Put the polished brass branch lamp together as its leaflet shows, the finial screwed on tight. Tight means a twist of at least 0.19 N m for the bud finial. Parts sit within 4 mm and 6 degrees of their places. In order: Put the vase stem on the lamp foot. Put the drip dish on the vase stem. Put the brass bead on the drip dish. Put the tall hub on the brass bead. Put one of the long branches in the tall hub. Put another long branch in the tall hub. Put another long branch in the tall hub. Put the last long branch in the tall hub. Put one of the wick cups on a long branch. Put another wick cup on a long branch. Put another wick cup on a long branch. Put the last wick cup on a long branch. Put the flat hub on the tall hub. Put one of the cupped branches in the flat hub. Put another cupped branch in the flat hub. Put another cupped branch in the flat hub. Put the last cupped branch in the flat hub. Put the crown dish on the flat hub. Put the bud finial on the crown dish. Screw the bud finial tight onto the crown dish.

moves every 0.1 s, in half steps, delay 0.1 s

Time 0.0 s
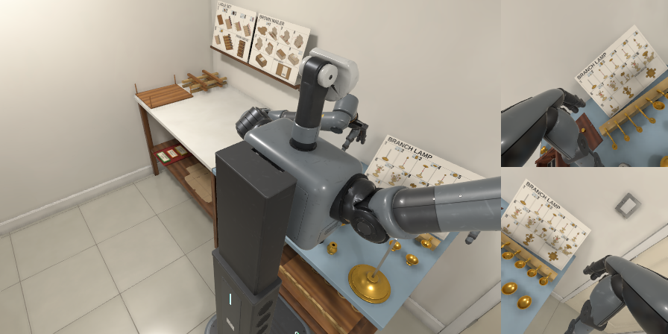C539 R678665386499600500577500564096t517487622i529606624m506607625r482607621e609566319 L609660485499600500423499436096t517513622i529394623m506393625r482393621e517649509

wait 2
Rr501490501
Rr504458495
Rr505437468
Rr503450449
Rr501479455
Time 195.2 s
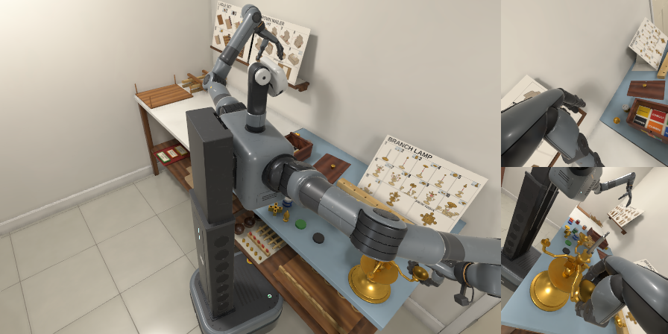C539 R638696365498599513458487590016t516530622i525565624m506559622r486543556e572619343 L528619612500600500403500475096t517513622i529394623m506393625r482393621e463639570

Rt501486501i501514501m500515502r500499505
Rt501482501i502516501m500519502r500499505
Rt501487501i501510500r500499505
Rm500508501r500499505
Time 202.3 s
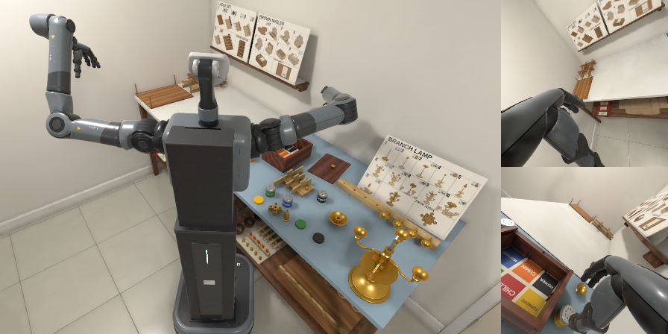C539 R591701586498600505433495574060t517508623i527585625m506585625r487540566e592624488 L333619543500600500480500402096t517513622i529394623m506393625r482393621e342639466

hold
hold
hold
R501500498
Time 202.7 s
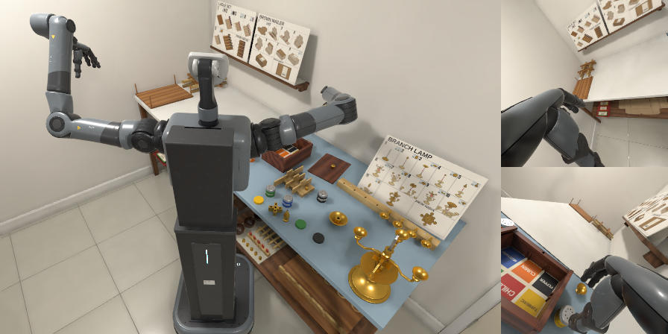C539 R591701587498600505433495574060t517508623i527585625m506585625r487540566e592624488 L333619543500600500480500402096t517513622i529394623m506393625r482393621e342639466

hold
R497506513500506500500
R492520539498518499500
R487536569496532499500
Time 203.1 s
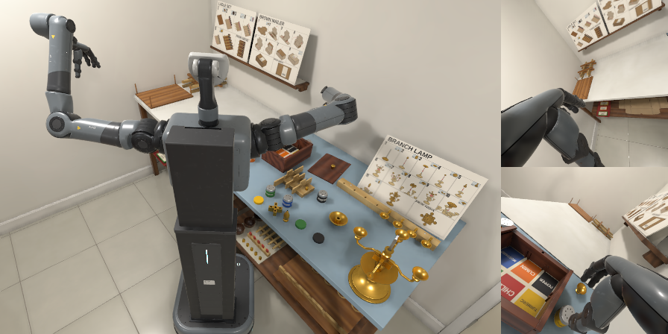C539 R591701587498600505434495575060t517508623i527585625m506585625r487540566e592624489 L333619543500600500480500402096t517513622i529394623m506393625r482393621e342639466

R483550593496544499500
R480560604497552498500e456520585
R481566602497552498500e441524594
R486564589498546499500e438534589
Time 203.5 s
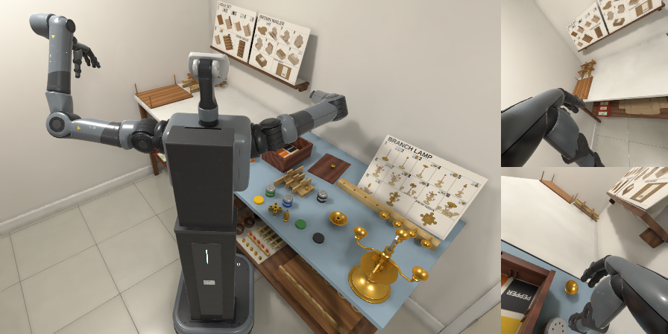C539 R588712605499600501459498591060t517508623i527585625m506585625r487540566e586628504 L333619543500600500480500402096t517513622i529394623m506393625r482393621e342639466

R492564562500534497500e446538565
R496552538500520497500e459534542
R500528516501510498500
hold
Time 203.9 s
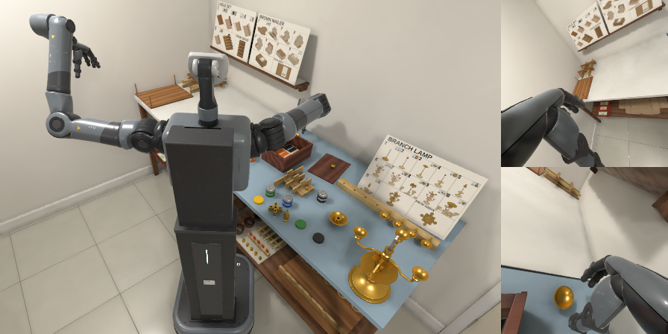C539 R586725619500600499483501599060t517508623i527585625m506585625r487540566e575636519 L333619543500600500480500402096t517513622i529394623m506393625r482393621e342639466

hold
hold
hold
hold
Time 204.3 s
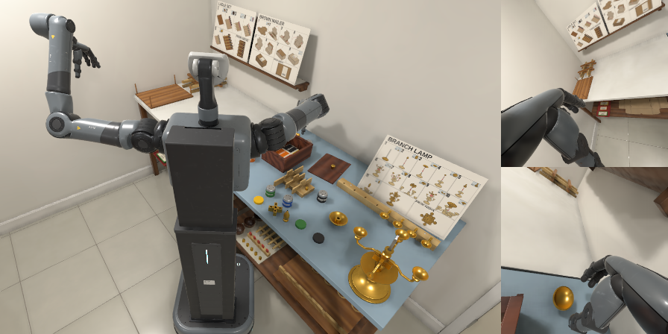C539 R586726620500600500485500599060t517508623i527585625m506585625r487540566e574637519 L333619543500600500480500402096t517513622i529394623m506393625r482393621e342639466

hold
hold
R487516494
R472532493
R472538493
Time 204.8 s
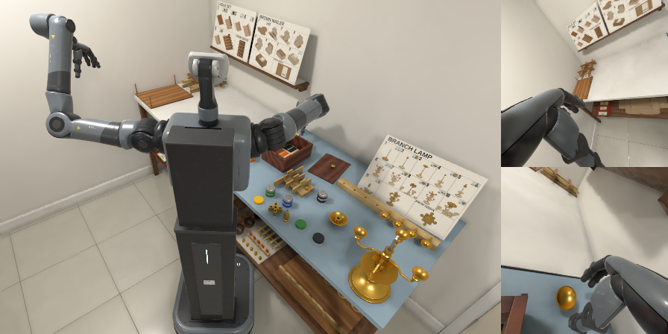C539 R584728619500600500485500599060t517508623i527585625m506585625r487540566e574636519 L333619543500600500480500402096t517513622i529394623m506393625r482393621e342639466

R482534496
R491532498
R498528499
R500516500
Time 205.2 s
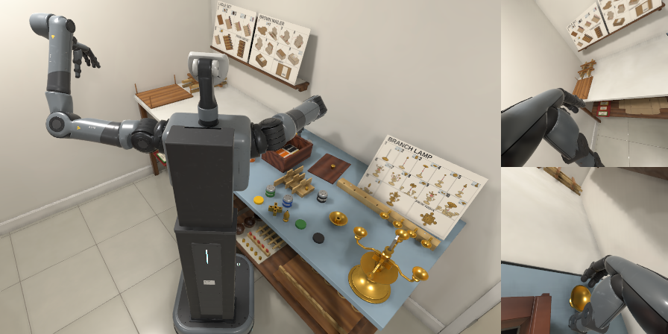C539 R581735618500600500485500599060t517508623i527585625m506585625r487540566e573639521 L333619543500600500480500402096t517513622i529394623m506393625r482393621e342639466

hold
hold
Rt500504500i500497500m500497500
Rt500506500i500495500m500495500
Rt500506500i500495500m500495500
